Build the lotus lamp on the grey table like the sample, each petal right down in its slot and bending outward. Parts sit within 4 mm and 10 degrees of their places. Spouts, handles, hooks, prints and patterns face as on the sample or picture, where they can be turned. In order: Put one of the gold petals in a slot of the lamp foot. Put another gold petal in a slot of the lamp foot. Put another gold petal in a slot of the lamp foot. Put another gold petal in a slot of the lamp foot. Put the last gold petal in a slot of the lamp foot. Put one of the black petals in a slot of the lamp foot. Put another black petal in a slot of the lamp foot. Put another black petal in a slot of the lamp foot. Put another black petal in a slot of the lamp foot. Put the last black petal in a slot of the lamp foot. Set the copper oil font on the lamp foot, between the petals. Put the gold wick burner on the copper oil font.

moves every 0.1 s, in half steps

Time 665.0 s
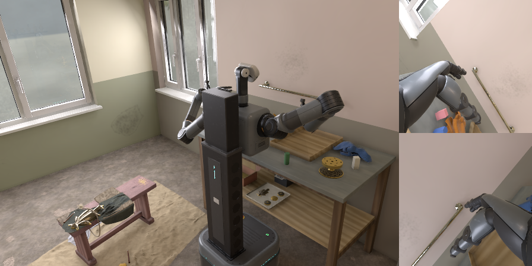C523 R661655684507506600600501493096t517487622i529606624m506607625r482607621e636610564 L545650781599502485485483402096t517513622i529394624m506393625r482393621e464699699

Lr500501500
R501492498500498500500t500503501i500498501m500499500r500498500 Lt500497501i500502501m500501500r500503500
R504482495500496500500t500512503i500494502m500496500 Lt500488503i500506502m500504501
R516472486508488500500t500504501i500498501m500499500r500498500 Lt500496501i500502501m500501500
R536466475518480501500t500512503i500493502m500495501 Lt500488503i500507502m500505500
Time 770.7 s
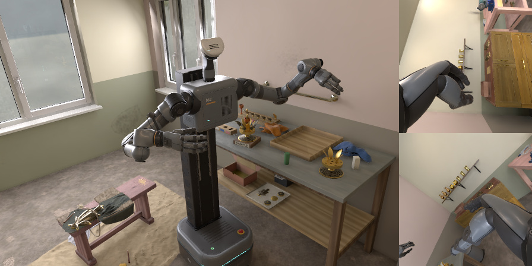C523 R490615515592507538538501407096t517490623i528600625m506605625r482604621e405656590 L658608601572558461526530592024t517474624i525433624m506433625r487460567e614644703

L514524622535508485500
L518522621538508483500
L520518622540508484500
L522514622540508484500
L520508622542508485500
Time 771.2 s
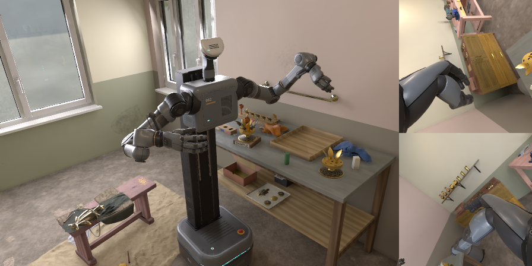C523 R490615515592507538538501407096t517490623i528600625m506605625r482604621e405656590 L663612634578557474536493593024t517474624i525433624m506433625r487460567e605645715

L520506622542506485500
L517506621542506485500
L513508620543504487500e475488530
L507510618541502488500
L502514619541500488500e454486545
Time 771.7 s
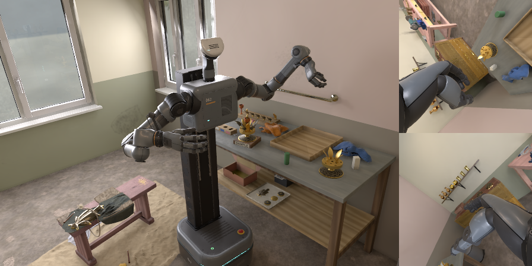C523 R490615515592507538538501407096t517490623i528600625m506605625r482604621e405656590 L666614666584553490538455581024t517474624i525433624m506433625r487460567e598642724

L494520621538498490500e435484557
L483524622536496489500e417480560
L475530620534494491500e410494550
L468536618531492494500
L462544614528490495500
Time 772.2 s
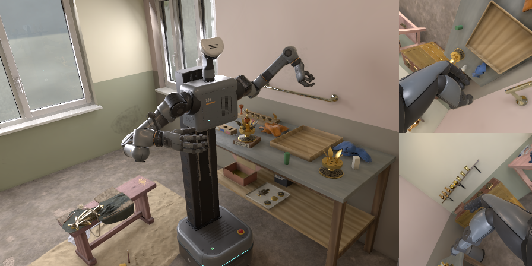C523 R490615515592506538538501407096t517490623i528600625m506605625r482604621e405656590 L662620696589546506531430565024t517474624i525433624m506433625r487460567e576641737

L458552615526488497500
L453556610521488500500
L449562608518488503500
L448564606515486506500e417536483
L448568604514486508500e427536478
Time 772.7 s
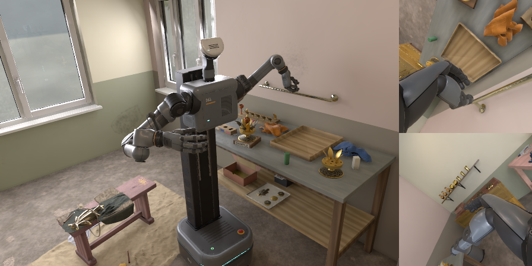C523 R490615515592507538538501407096t517490623i528600625m506605625r482604621e405656590 L650635727587542525525418552024t517474624i525433624m506433625r487460567e550650737

L452570599511486511500e433522481
L451572601510486515500e436508484
L454572599510488517500e449500488
L458572598507488521500
L466570594506490522500
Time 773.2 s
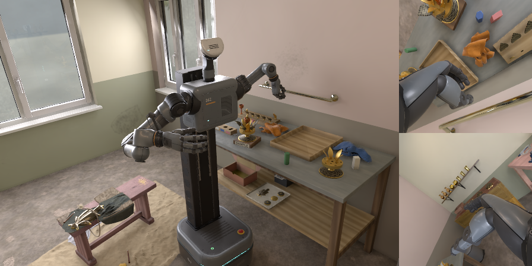C523 R490616515592506538538501407096t517490623i528600625m506605625r482604621e405656590 L635656757577550540530417547024t517473624i525433624m506433625r487460567e535652733

L470568593506492524500
L477564591503494526500
L482560588503498526500e520482516
L486558587504500524500
L492558583504502522500
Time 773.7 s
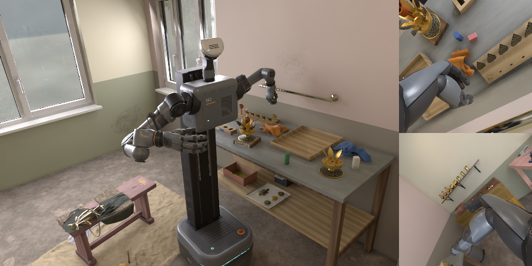C523 R490615515592507538538501407096t517490623i528600625m506605625r482604621e405656590 L629674782562565544547424545024t517474624i525433624m506433625r487460567e538647737

L494558573507502519500e538504506
L496564561508504515500e534518497
L497570543509506505500e515522490
L499572527509506498500e500524485
L499566512507502496500
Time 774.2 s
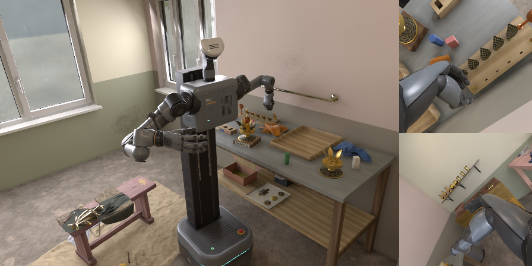C523 R490615515592507538538501407096t517490623i528600625m506605625r482604621e405656590 L627692797557568546556426538024t517474624i525433624m506433625r487460567e544650736

L499554502
L501538498502500499500
L502524499
hold
L500502500
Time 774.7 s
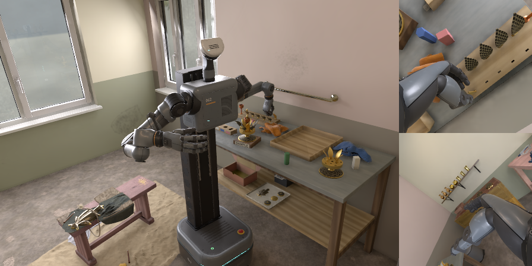C523 R490616515592507538538501407096t517490623i528600625m506605625r482604621e405656590 L627702798558566548555425536024t517473624i525433624m506433625r487460567e543653734

hold
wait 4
L504504499
L507508498
L512516501
L517524505
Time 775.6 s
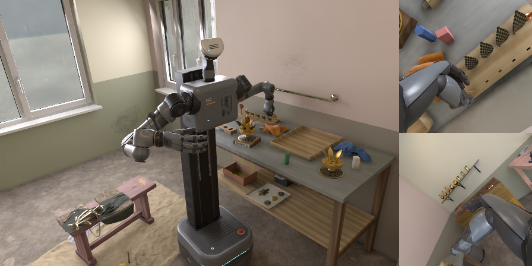C523 R490616515592507538538501407096t517490623i528600625m506605625r482604621e405656590 L629703798558566548555425536024t517473624i525433624m506433625r487460567e545654734

L521530508499500502500
L518532509t500498500i500502500m500502500
L516526511t500496499i500501500m500502499
L510524509t501492498i500502499m500503499r500500498
L507518506t501489497i500504499m500503499r500500497
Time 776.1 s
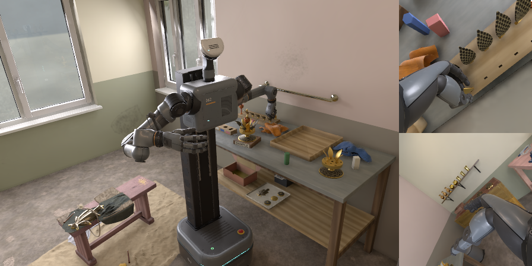C523 R490616515592507538538501407096t517490623i528600625m506605625r482604621e405656590 L633710801558567547556426537017t517470623i525434624m506438624r487460566e552654734

L503512503r500500497
Lr500500497
Lt500497500i500502500m500500499r500500497
Lt500500501i500500501m500499501r500500497
Lt500498500i500501500m500499500r500500497
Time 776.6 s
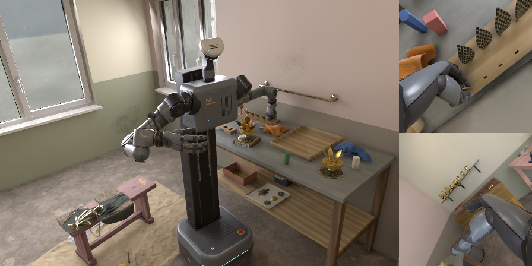C523 R490616515592507538538501407096t517490623i528600625m506605625r482604621e405656590 L634712801558567547556426536006t518462621i525438623m506441622r487460562e553654734

Lm500500501r500500497
L500502500t500495499i500503500m500502500
Li500503500m500502500r500499498
Lt500495499
Lt501495498i500502499m500502499r500499499
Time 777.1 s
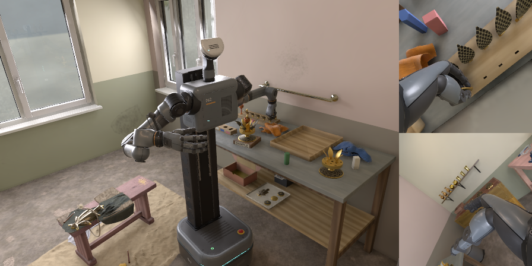C523 R490616515592507538538501407096t517490623i528600625m506605625r482604621e405656590 L634712801558566548556425536002t517461622i525442623m506443623r487459557e553654734

Lt500495499m500502500r500499499
Li500501500r500499499
Lm500501500r500499499
Lt501494498i500501500m500501500
Li500502500
Lm500501500
hold
Lt500494498
Lm500501499
Lt500493498
Lt501491497i500503499m500502499r500500501
L498496499t502483494i499507498m500506498
L497490497t503479491i499509497m500508497
L495476496i499509496e490502499
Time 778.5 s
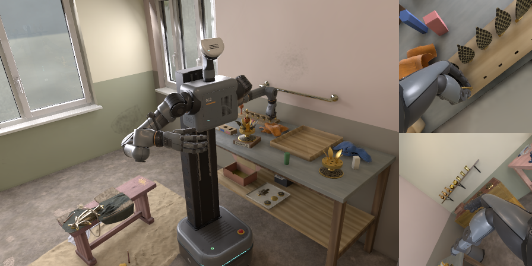C523 R490615515592507538538501407096t517490623i528600625m506605625r482604621e405656590 L634711801557567547556426537000t517459622i524444624m506445623r486457557e552654734

L493458496501502498500t503479491i499511495m500510495
L486440490r500500499
L481428485t502481492
L476416481
L471412476498498499500e462482504
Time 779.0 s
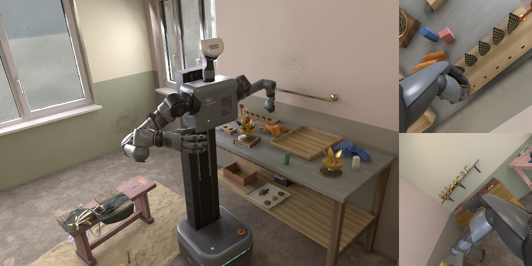C523 R490615515592507538538501407096t517490623i528600625m506605625r482604621e405656590 L629695797558566547556425536000t517457622i524443624m506445623r486457556e545651736

L473414463498498501500e468486502
L481420449497498503500
L495432428494498507500
L509442407492498508500
L523456388490500512500
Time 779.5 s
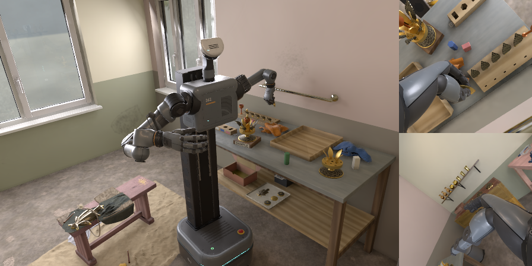C523 R490615515592507538538501407096t517490623i528600625m506605625r482604621e405656590 L626675781555570545558429540000t517457622i524443624m506445623r486457556e539647737

L530466377488500513500e536506504
L531470372488500513500e549512501
L527472371486500513500e547492509
L525476372486500515500e542466520
L521480373486500515500e546454523
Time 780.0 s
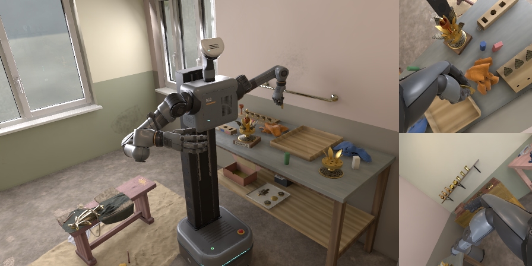C523 R490615515592507538538501407096t517490623i528600625m506605625r482604621e405656590 L633668747546581537566441547000t517457622i524443624m506445623r486457556e550644740

L518486374486500515500e552462516
L519490372486500515500e562474507
L521494371486500513500e569486498
L521498371489498511500e572484495
L523502371491496510500e577482490
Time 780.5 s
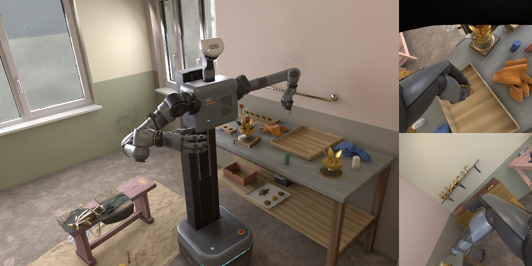C523 R490615515592507538538501407096t517490623i528600625m506605625r482604621e405656590 L637666713535589528572455553000t517457622i524443624m506445623r486457556e566637741

L526506368492496508500e584486482
L529506371494496507500e587472478
L531506372497494503500e592474467
L534506370499492502500e595480456
L536506369500492500500
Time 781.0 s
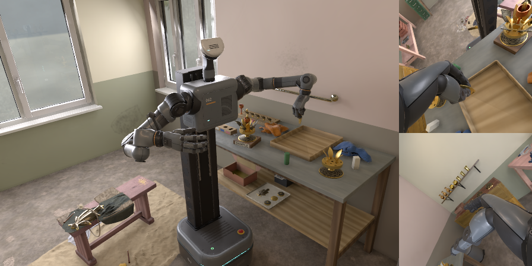C523 R490615515592507538538501407096t517490623i528600625m506605625r482604621e405656590 L644668678528592528572461558000t517457622i524443624m506445623r486457556e590631734

L539504372501492498500
L539502374501490498500
L536502377501490498500e582472421
L534500383501492496500e572472418
L530498390501494496500e562472419
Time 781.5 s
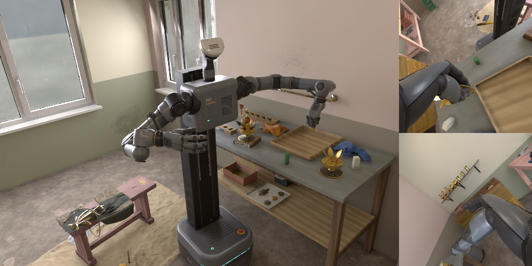C523 R490616515592507538538501407096t517490623i528600625m506605625r482604621e405656590 L654669646526591532566459562000t517457622i524443624m506445623r486457556e613623714

L529496396499492496500e554486417
L527494395497492497500
L525492393497492497500
L522496392497494497500
L519504395496494499500
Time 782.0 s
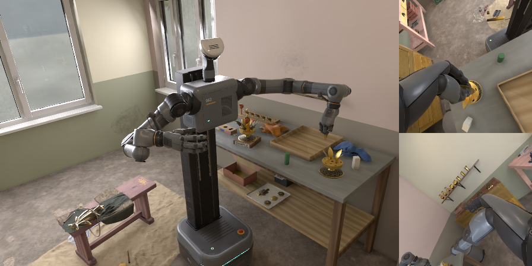C523 R490615515592507538538501407096t517490623i528600625m506605625r482604621e405656590 L660668618525591534561458567000t517457622i524443624m506445623r486457556e625626690

L516522413494496500500
L513544437494496500500
L509566461
L506578485496498499500
L503574497
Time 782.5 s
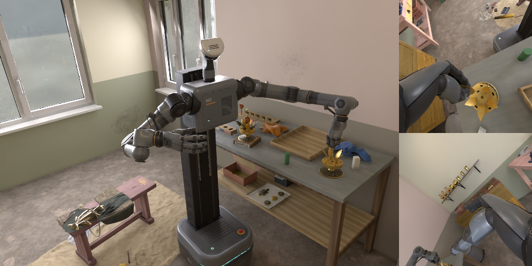C523 R490616515592507538538501407096t517490623i528600625m506605625r482604621e405656590 L663682603523592532559461570000t517457622i524443624m506445623r486457556e627634676

L500562500
L500540500
L500522500
L500508500t503483492i499512495m500510495
hold
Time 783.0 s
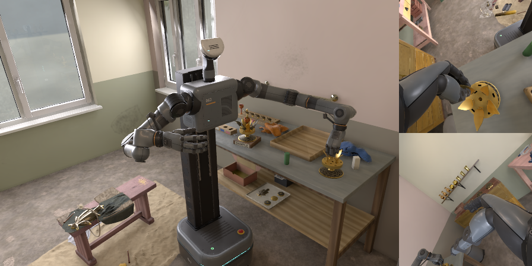C523 R490616515592507538538501407096t517490623i528600625m506605625r482604621e405656590 L663692603523592531559461571000t517457622i524443624m506445623r486457556e626638676

hold
hold
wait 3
L499502502500502500500
L499504502502506499500
L499506502502506499500
